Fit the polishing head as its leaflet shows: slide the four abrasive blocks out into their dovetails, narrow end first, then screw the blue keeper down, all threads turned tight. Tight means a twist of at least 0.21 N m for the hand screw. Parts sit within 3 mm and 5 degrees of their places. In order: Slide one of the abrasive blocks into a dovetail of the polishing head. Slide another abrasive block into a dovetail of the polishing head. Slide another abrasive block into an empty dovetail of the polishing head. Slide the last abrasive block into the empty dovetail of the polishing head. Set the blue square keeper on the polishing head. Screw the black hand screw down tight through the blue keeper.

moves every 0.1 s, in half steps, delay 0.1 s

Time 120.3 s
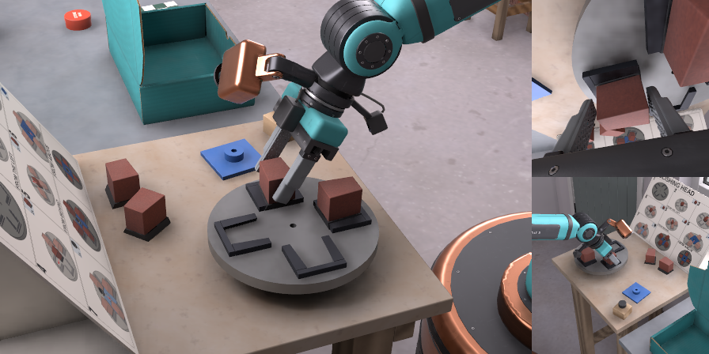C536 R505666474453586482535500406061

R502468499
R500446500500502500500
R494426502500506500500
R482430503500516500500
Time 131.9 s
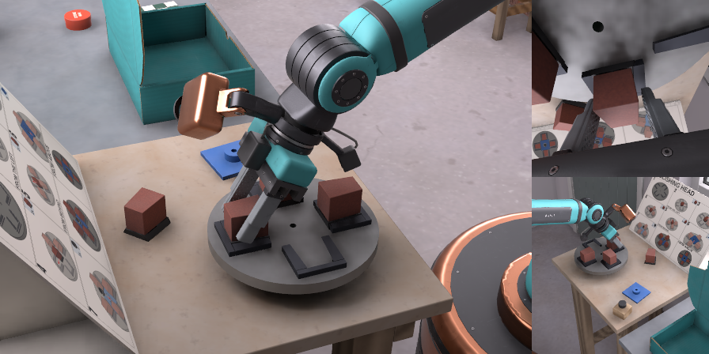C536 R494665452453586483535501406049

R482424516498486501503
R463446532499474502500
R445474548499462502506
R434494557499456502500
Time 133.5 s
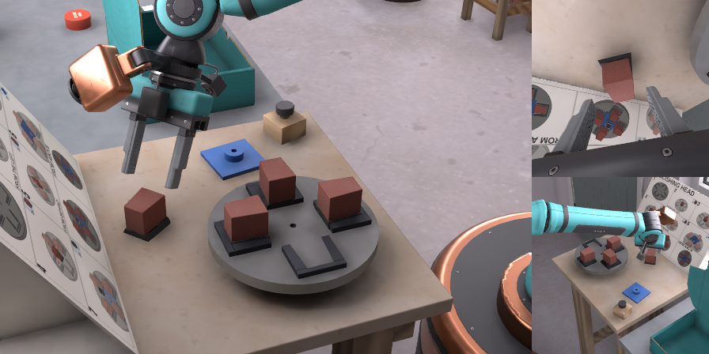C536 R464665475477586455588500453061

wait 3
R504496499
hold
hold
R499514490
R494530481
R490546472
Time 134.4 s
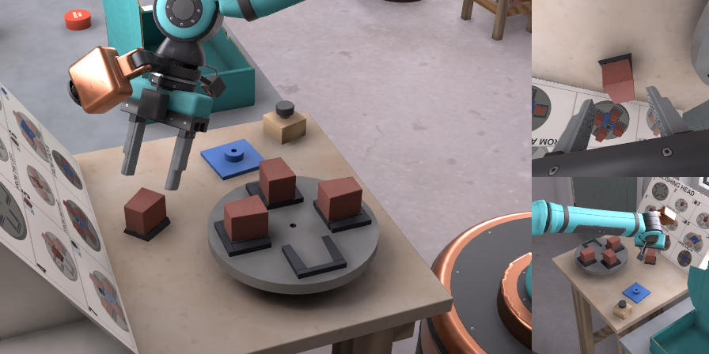C536 R464665475477586455588500453061

R489552470502500501500
R490548472
R491540478
R496524487
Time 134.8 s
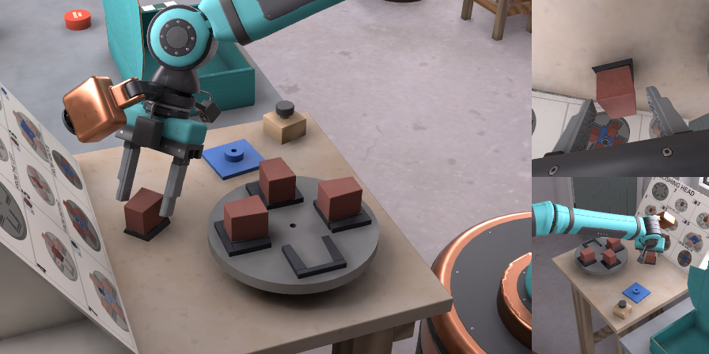C536 R461675469476587456588500453061

hold
hold
R502498499500500500460
R502498499500500500460
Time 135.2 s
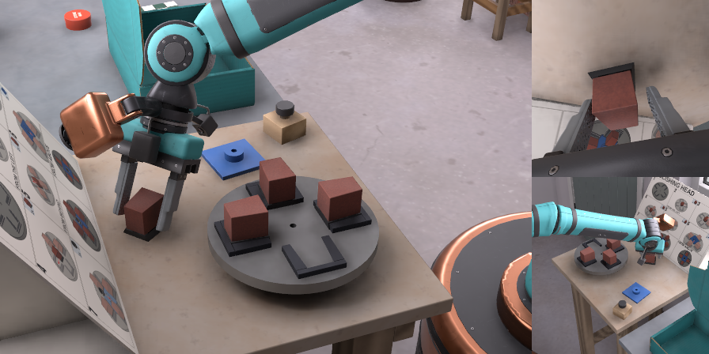C536 R461677468476587456588501453061

R502496499500500500460
R502496499500500500490
R502496499500500500490
R502496499500500500490
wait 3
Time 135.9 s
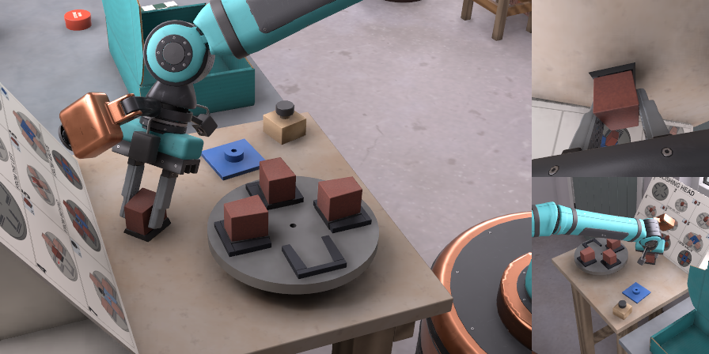C536 R461677468476587456588500453037

hold
R504478499
R508456500500496500500
R528428496500486500500
R548410494500474500500
R572408491498464501500
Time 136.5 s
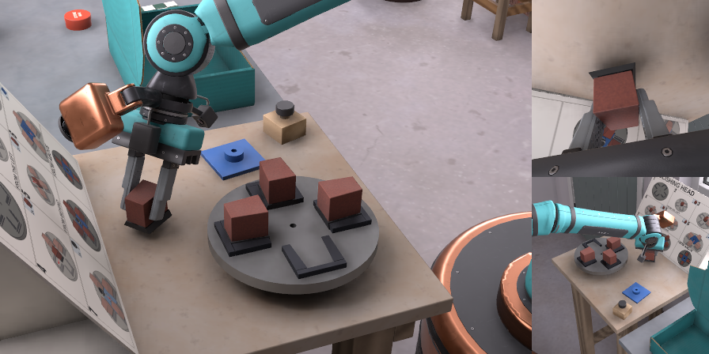C536 R462672468478587456589500455037

R589416490498456501500
R600424487500452500500
R606428483500450500500
R613434479499448498500
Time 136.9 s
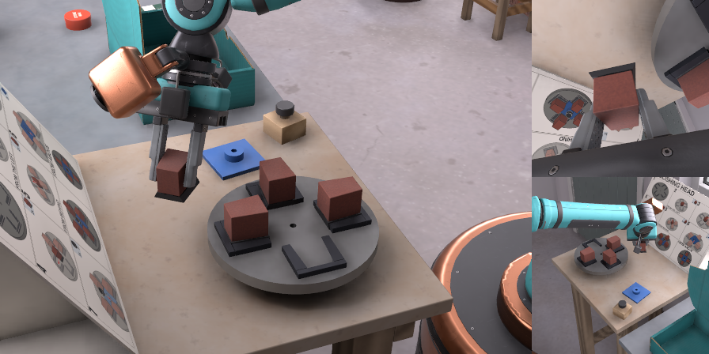C536 R475658467487587452597501476037

R617442474499448498500
R619456467499448498500
R620472460499450498500
R616490455499452498500
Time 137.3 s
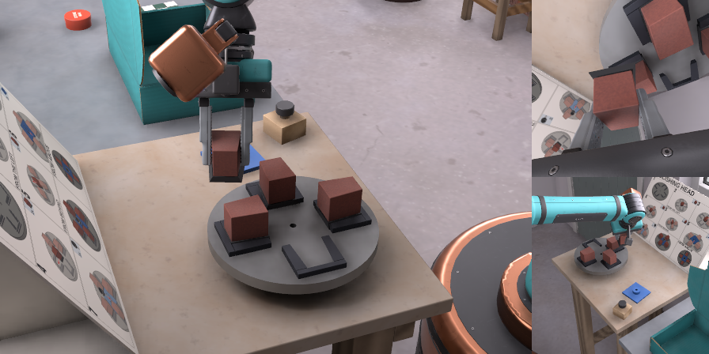C536 R493649463502587450600501505037

R609504453499454498500
R586518460500464500500
R560524472500474500500
R535520483
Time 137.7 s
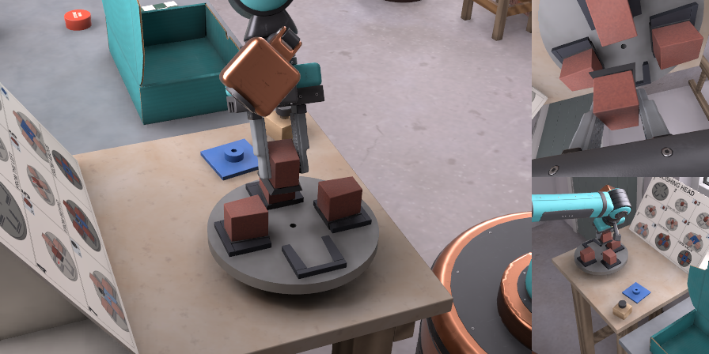C536 R511649455515587453595501531037

hold
hold
hold
hold
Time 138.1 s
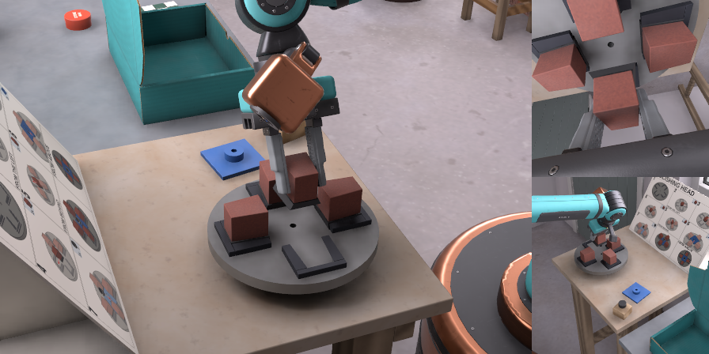C536 R515652453518587453593501536037

R502516501
R501534504501498498500
R501552504
R501560502
R503556497
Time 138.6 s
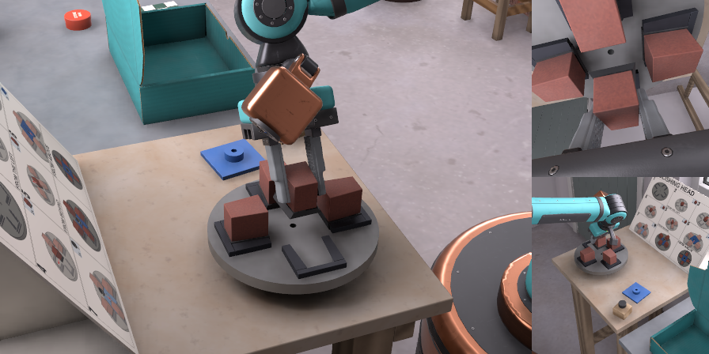C536 R515658454519587454593499537037

R506546492
R512528476
R518514461
R519502453
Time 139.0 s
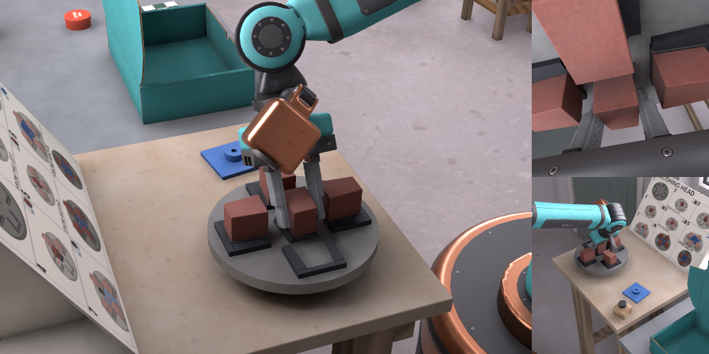C536 R515665452519587454593499537037

R519498453
R517498459
R514498469
R512498476
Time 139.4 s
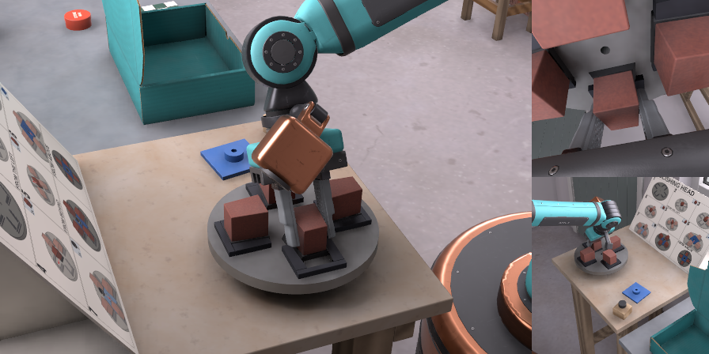C536 R518666445519587454593499537037

R510500478
R508500485500500500500
hold
hold
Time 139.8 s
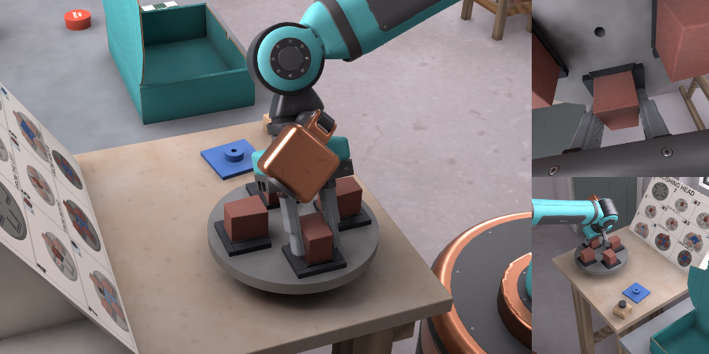C536 R519666441518587454593500537037

hold
R504500499500500500513
hold
hold
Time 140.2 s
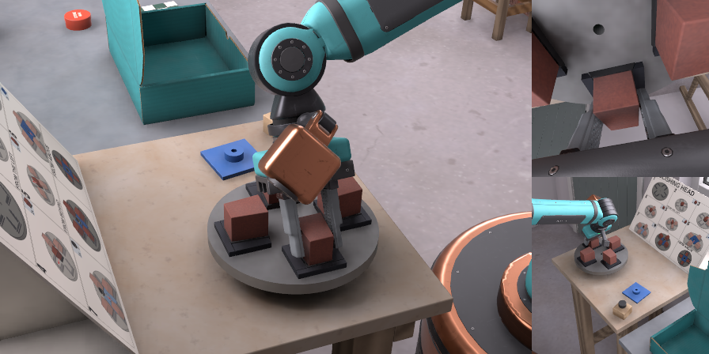C536 R520666441518587454593500537049

hold
R502494501
R502478501
R502458501
R500434506500502500500
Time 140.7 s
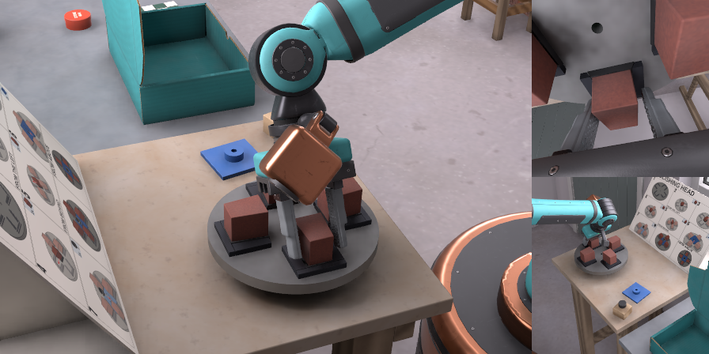C536 R520665441518587454593500537050

R498422515500508500500
R490430538500520500500
R485448561500534500500
R479470577500544500500
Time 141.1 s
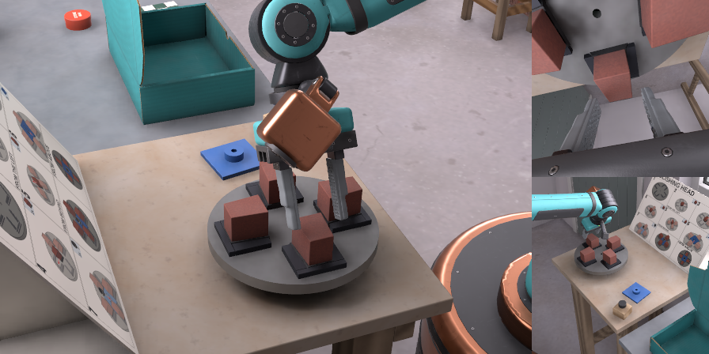C536 R519654443516587453595500533050

R479484583500548500503
R478492588502548499500
R477496592502548501500
R476498595502548501500
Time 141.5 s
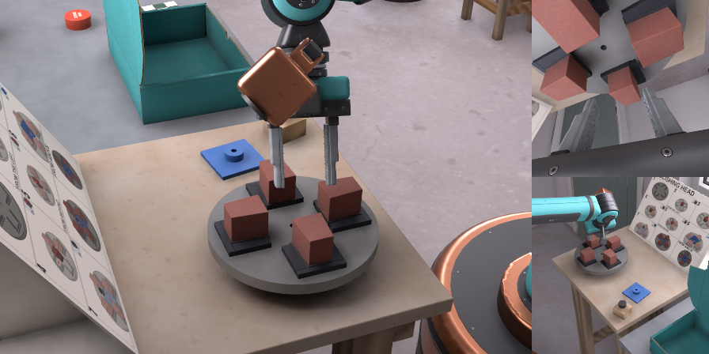C536 R515651456504587451600499507053

R476500595502548501500
R476502595502548501500
R476506595502548501500
R476512595502548501500
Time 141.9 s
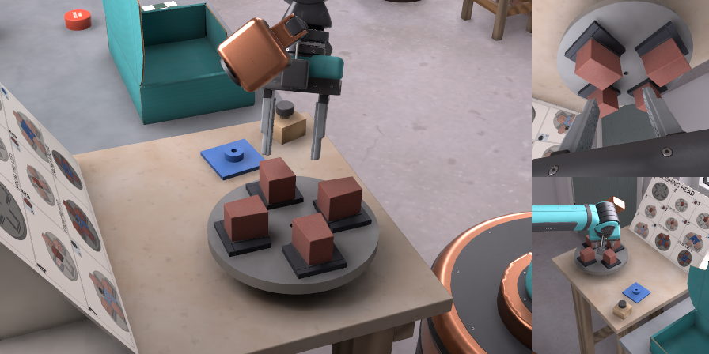C536 R511651472491587452598499480053

R474514595502548501500
R476520595502548501500
R475522593502548499500
R474526589502548499500
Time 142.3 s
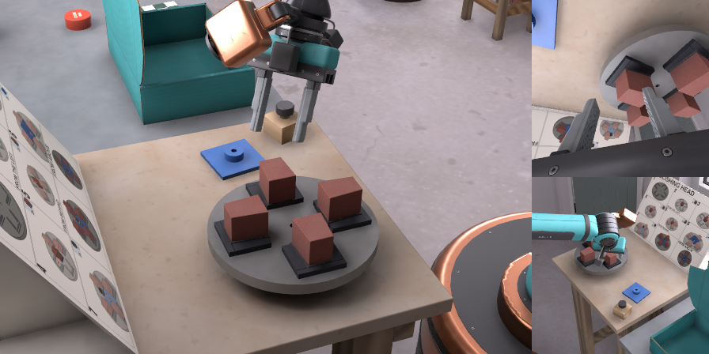C536 R506653487478587457589499454053

R474528587502548499500
R473530583502550501500
R474532581502548501500
R472540575504548501500
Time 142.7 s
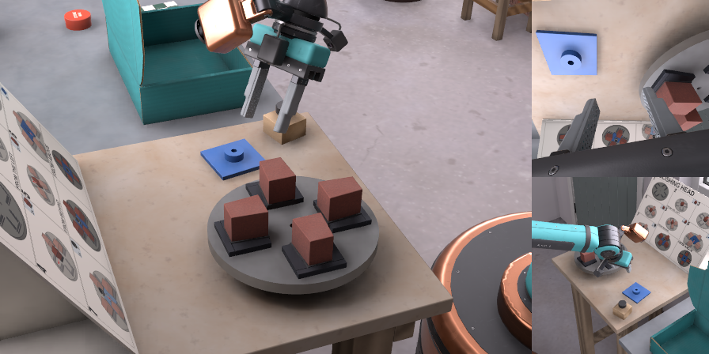C536 R501658502468588464573499431053

R471546565504544499500
R472548546502534499500
R475546528502522499500
R485532513
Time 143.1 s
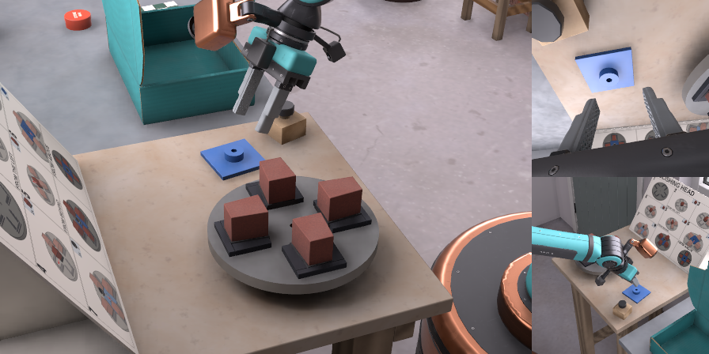C536 R496665513461588474553499415053

hold
hold
hold
hold
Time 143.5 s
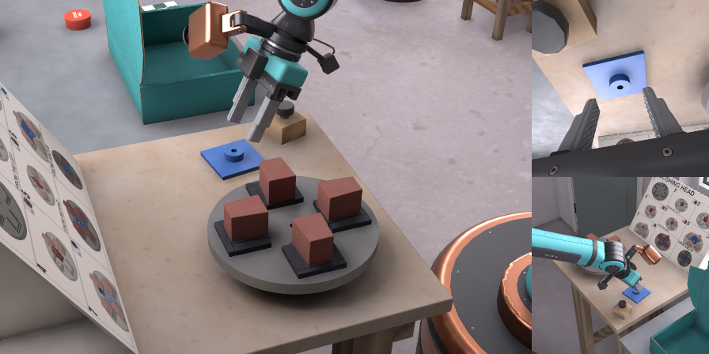C536 R494669514460588477549500413053

R494510495
R489520493501500502500
R482534489
R480538487
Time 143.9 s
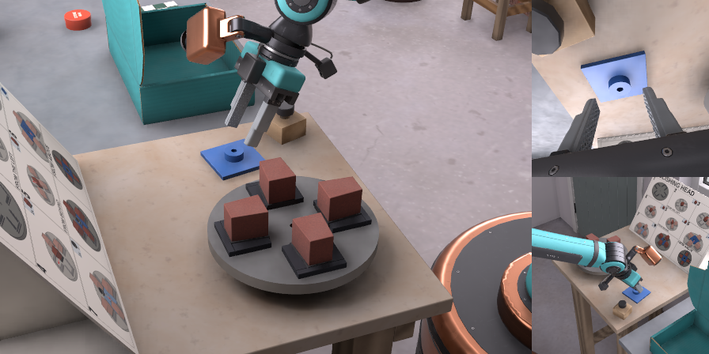C536 R493673513459588477549500413053

R482536489
R487530491
R494518493
hold
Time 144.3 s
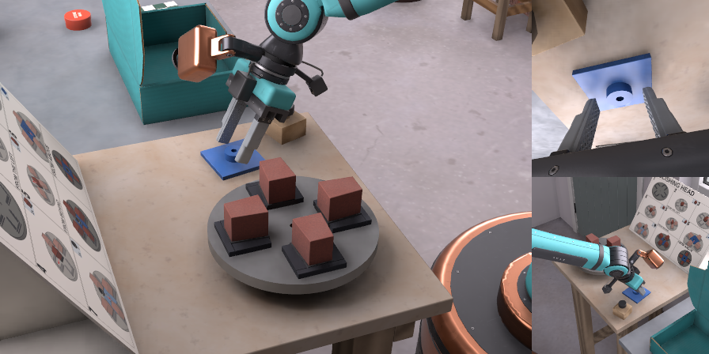C536 R490678512459588477549500413053

hold
R502498499500500500460
R502498499500500500460
R502498499500500500460
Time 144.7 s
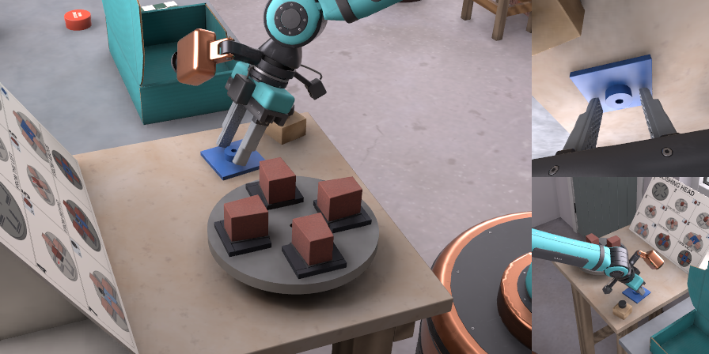C536 R490679511459588477549500413034

R502498499500500500471
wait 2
R502480499
R503458497
R509428483501502502500
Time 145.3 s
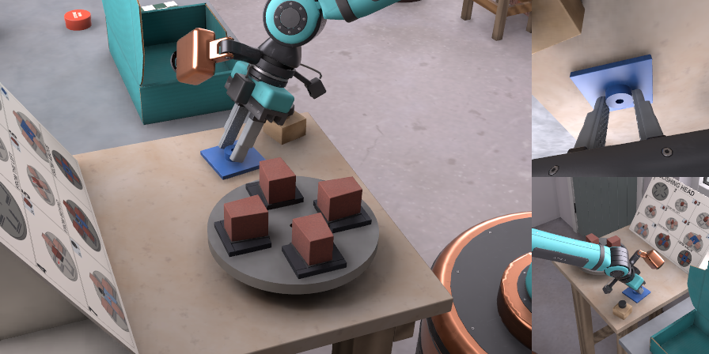C536 R489678511459588477549500413029

R517406466
R527396442501504502500
R534398423498506501500
R538404410498506501500
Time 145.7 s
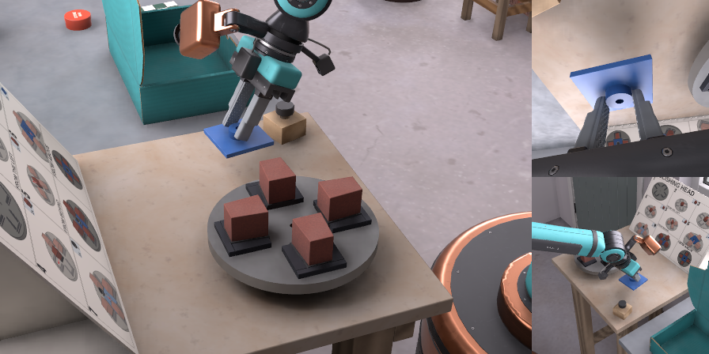C536 R492663505458588478548501412029

R541414400498508501500
R545432391500508500500
R548452381500510500500
R551474376500510500500
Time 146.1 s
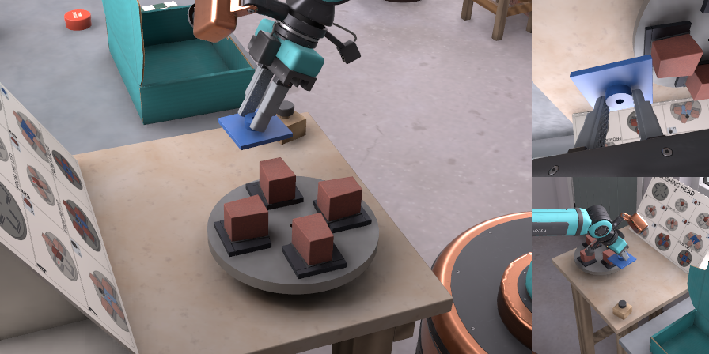C536 R499650489457588480544501410029

R550488375498510501500
R549500377498510499500
R546508386498510499500
R537518412
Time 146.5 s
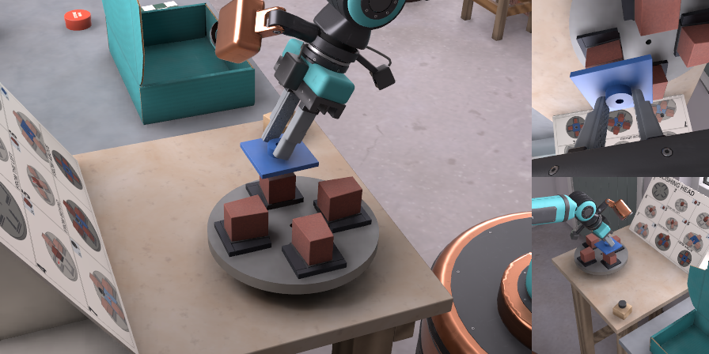C536 R507648468456588483538501407029

R526522440500504500500
R514518469
hold
R503502497
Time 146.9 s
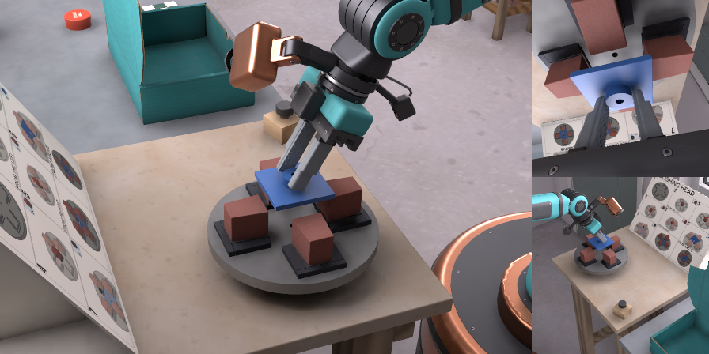C536 R511652458456588484535501406029

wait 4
R501498502
hold
hold
hold
R503510503498500501500
R503522503
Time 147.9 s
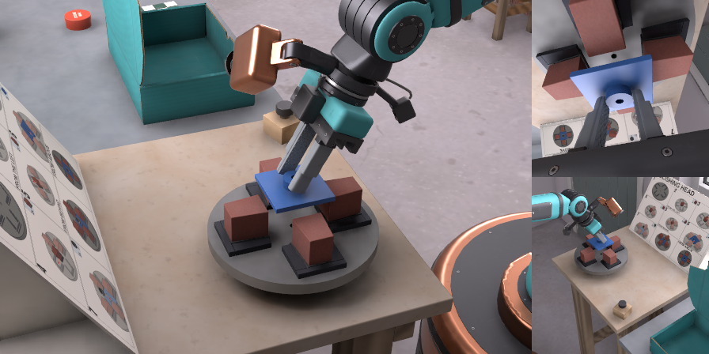C536 R511652458456588484535501406029

R503536503
R502544501
R502546501
R502542499
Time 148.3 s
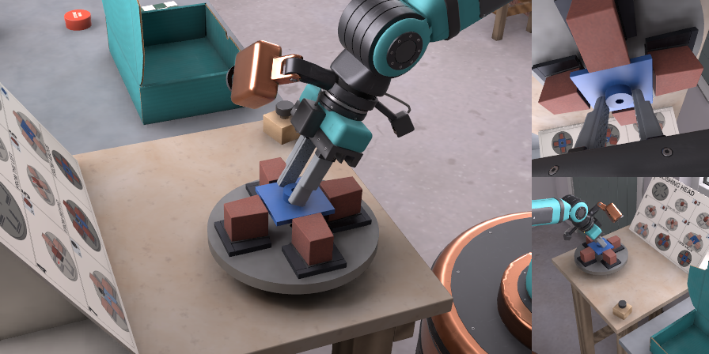C536 R511659458456588484535500406029

R502536501
R502530501
R502524501
R502520501
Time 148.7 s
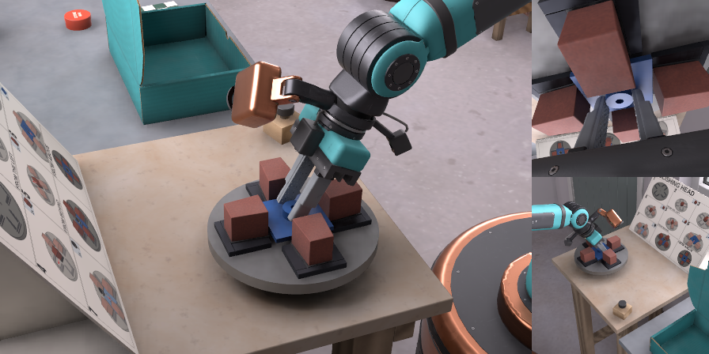C536 R511665458456588483535500406029

hold
hold
hold
R500500500500502500510
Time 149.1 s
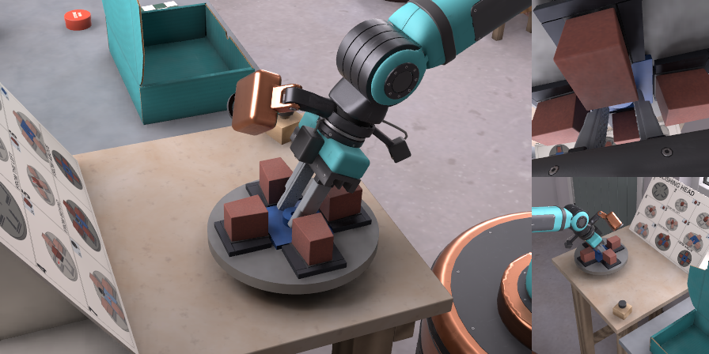C536 R511667458456588484535500406029

hold
hold
hold
R502494501
R502476501
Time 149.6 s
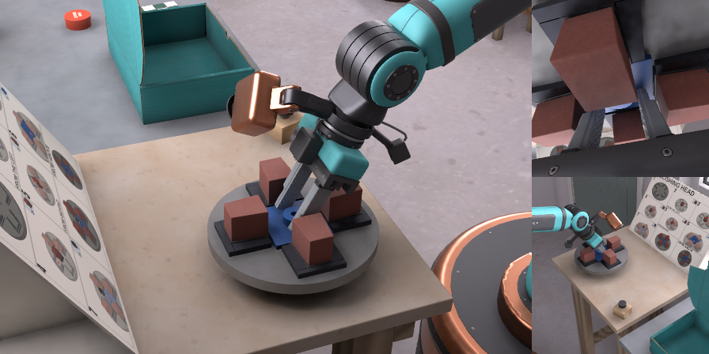C536 R511667458456588484534500406039

R502456501
R502430501500498500500
R502418508499494498500
R503426530502484493500
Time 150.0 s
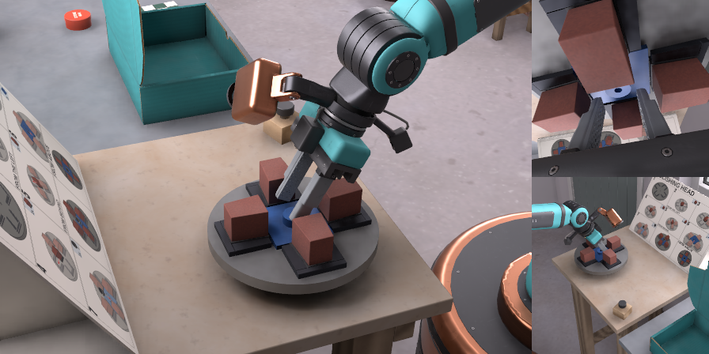C536 R511662458456588484535500406039

R504446557505470490503
R504472578507460488500
R503490589508456485503
R505502594510454485500
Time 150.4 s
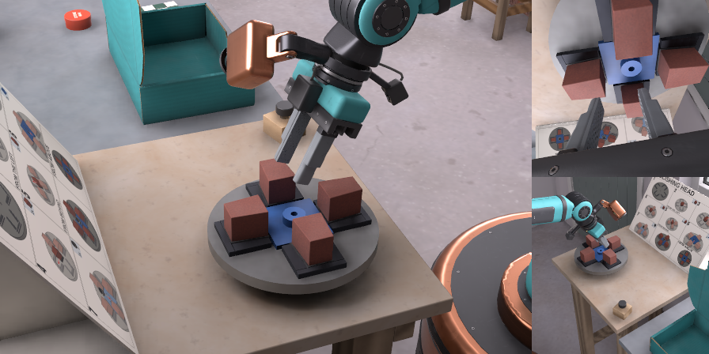C536 R511652466463591480547500412042

R504506597510454485500
R504508599512454486500
R502508599513454488504
R502508599515454487500
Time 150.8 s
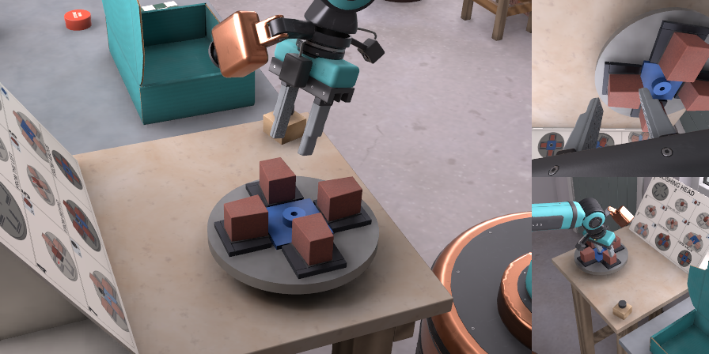C536 R512653484478595477571500430048

R503508601517454487500
R503510603517454489500
R503510603518454490500
R502508604519454492500
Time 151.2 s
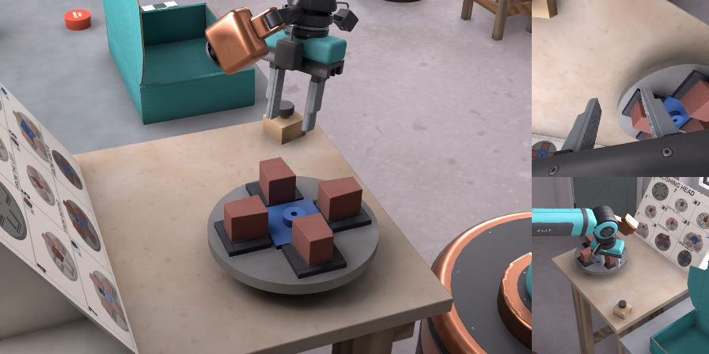C536 R512655498488597481586500448048

R501508602519454492500
R501508602521454494500
R500508600519454494500
R499514596520454496500
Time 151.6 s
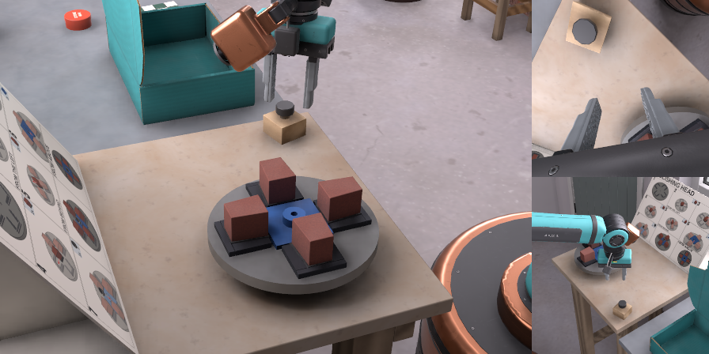C536 R511656517497599489597500476048

R499520588518458497500
R500530569515466500500
R501536546511478501500
R501528525506488500500
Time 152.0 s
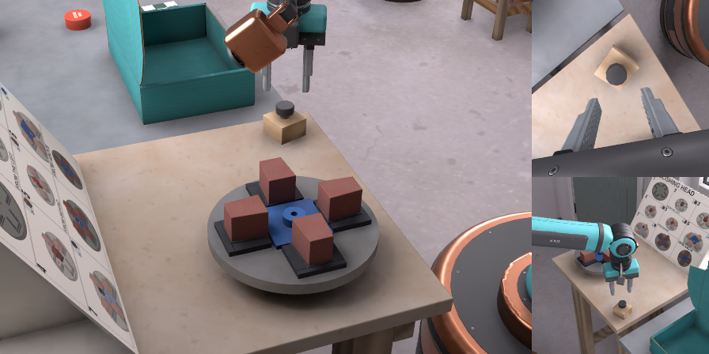C536 R511660530500600497600500497048

hold
hold
hold
hold
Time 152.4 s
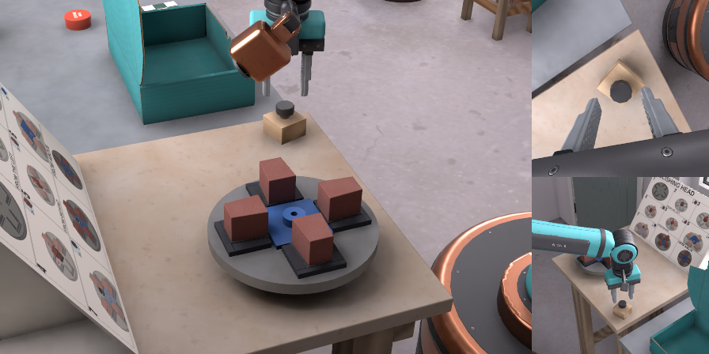C536 R511663533500600500600500502048

hold
hold
R503498497
hold
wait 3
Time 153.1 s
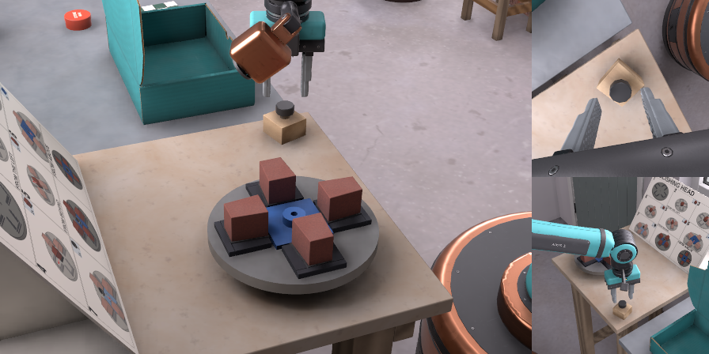C536 R511664533500600500600500502048

R502516499
R502534499
R502544499502500499500
R504542499
R504528499
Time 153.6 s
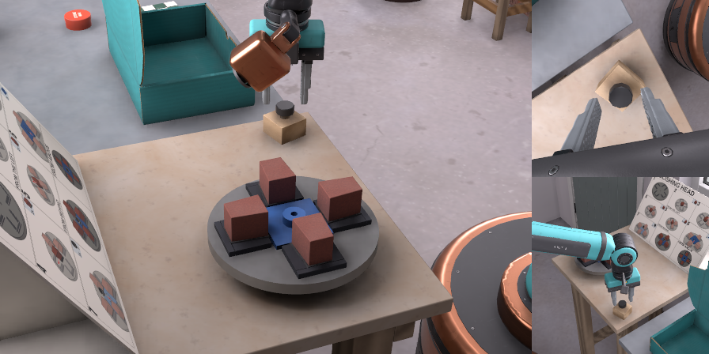C536 R511668533500600500600500502048

hold
hold
R502500499501500502460
R502498499501500502460
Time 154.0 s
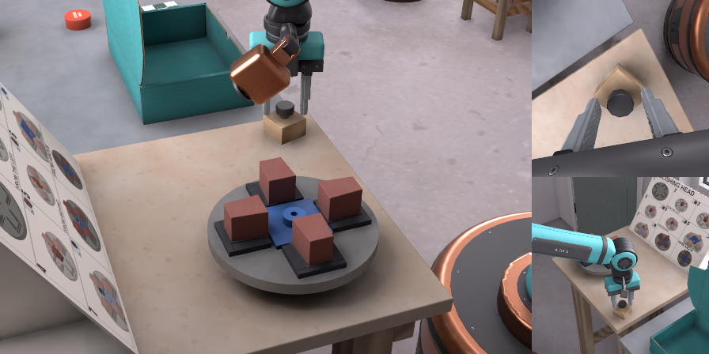C536 R511672533500600501600500502048

R502498499500500500460
R502498499500500500490
R502498499500500500490
R504496499500500500490
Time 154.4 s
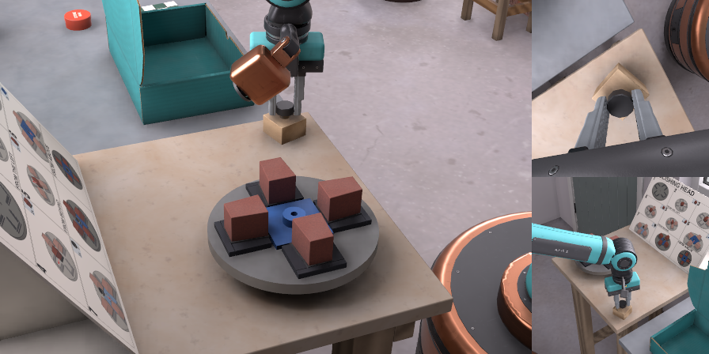C536 R511672533500600501600500502028

hold
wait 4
R502480501
R502458499
R502434491500496500500
